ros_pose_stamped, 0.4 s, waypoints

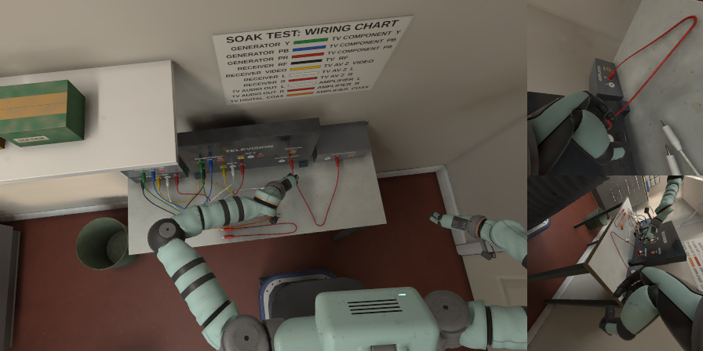R 344 -405 124, 39 -12 -91, 29 96 0, 8, tips 15 24 90, 15 54 92, 5 36 62. L 524 68 84, 42 12 -90, -38 93 -5, 8, tips 15 -24 91, 14 -55 92, 6 -36 62. Base. Camera 224 171 1218, 28 -3 -96, -11 -99 0
right_pose: {position: {x: 0.3439, y: -0.4051, z: 0.1242}, orientation: {x: 0.144, y: 0.967, z: -0.029, w: 0.207}}
right_gripper: {position: 0.0082}
right_thumb: {thumb_x: 0.0148, thumb_y: 0.0244, thumb_z: 0.0902}
right_index: {index_x: 0.0148, index_y: 0.0543, index_z: 0.0916}
right_middle: {middle_x: 0.0054, middle_y: 0.0361, middle_z: 0.0622}
left_pose: {position: {x: 0.5237, y: 0.0678, z: 0.0842}, orientation: {x: -0.192, y: 0.955, z: 0.017, w: 0.223}}
left_gripper: {position: 0.0085}
left_thumb: {thumb_x: 0.0147, thumb_y: -0.0243, thumb_z: 0.0908}
left_index: {index_x: 0.0145, index_y: -0.0546, index_z: 0.0918}
left_middle: {middle_x: 0.0057, middle_y: -0.0362, middle_z: 0.0619}
base: {forward: 0.0000, left: 0.0000, turn_left: 0.000}

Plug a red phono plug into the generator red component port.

right_pose: {position: {x: 0.3439, y: -0.4052, z: 0.1241}, orientation: {x: 0.144, y: 0.967, z: -0.030, w: 0.207}}
right_gripper: {position: 0.0083}
right_thumb: {thumb_x: 0.0147, thumb_y: 0.0243, thumb_z: 0.0902}
right_index: {index_x: 0.0148, index_y: 0.0543, index_z: 0.0911}
right_middle: {middle_x: 0.0054, middle_y: 0.0361, middle_z: 0.0623}
left_pose: {position: {x: 0.4696, y: 0.1126, z: 0.0707}, orientation: {x: -0.421, y: 0.876, z: 0.040, w: 0.231}}
left_gripper: {position: 0.0084}
left_thumb: {thumb_x: 0.0146, thumb_y: -0.0244, thumb_z: 0.0908}
left_index: {index_x: 0.0142, index_y: -0.0546, index_z: 0.0918}
left_middle: {middle_x: 0.0057, middle_y: -0.0363, middle_z: 0.0621}
